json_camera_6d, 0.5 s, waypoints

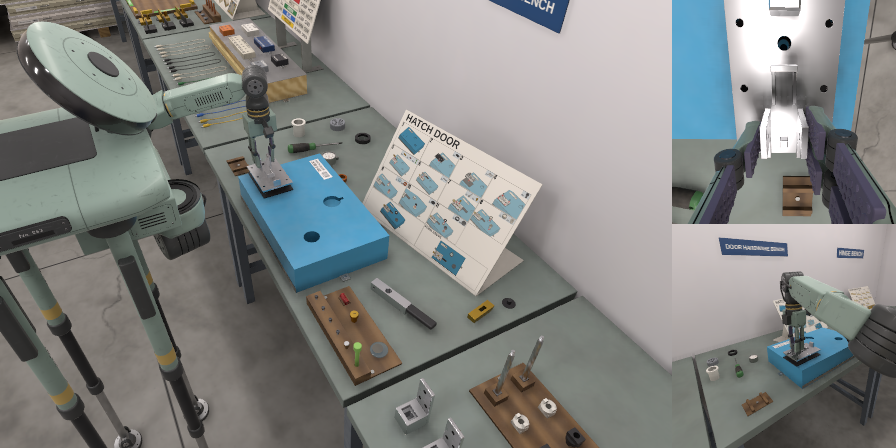R -217 -201 1547, 1 75 67, -89 31 -33, 35. Base. Camera 1042, 0 -74 -67
{"arm": {"position": [-0.217, -0.201, 1.547], "rotation": [0.452, 0.592, -0.668, -0.892, 0.305, -0.333], "gripper": 0.035}, "base": [0.000, 0.000, 0.000]}

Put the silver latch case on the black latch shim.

{"arm": {"position": [-0.217, -0.194, 1.554], "rotation": [0.444, 0.595, -0.670, -0.896, 0.297, -0.330], "gripper": 0.025}, "base": [0.001, 0.000, 0.000]}
